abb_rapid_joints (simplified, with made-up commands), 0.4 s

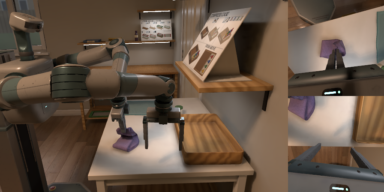R joints 108 36 -118 83 -73 76 -41, 692 -277 113, 0 0 -100, 99 -13 0, 128. L joints 108 -8 -112 93 106 -84 84, 509 -82 89, 5 31 -95, 15 94 31, 5. Torso joints 633. Base. Camera 622 -1011 594, 0 94 -33, 100 -1 -3
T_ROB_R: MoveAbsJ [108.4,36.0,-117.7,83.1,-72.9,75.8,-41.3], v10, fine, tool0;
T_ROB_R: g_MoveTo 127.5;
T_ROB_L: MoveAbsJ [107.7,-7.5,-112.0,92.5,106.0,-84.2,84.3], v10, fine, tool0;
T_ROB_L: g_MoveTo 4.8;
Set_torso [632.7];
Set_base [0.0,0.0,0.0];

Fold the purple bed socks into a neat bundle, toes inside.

T_ROB_R: MoveAbsJ [108.3,36.0,-117.7,83.1,-73.0,75.7,-41.3], v10, fine, tool0;
T_ROB_L: MoveAbsJ [102.9,-16.7,-115.5,82.7,104.1,-87.2,82.7], v150, fine, tool0;
T_ROB_L: g_MoveTo 23.8;
Set_base [0.0,0.1,0.0];
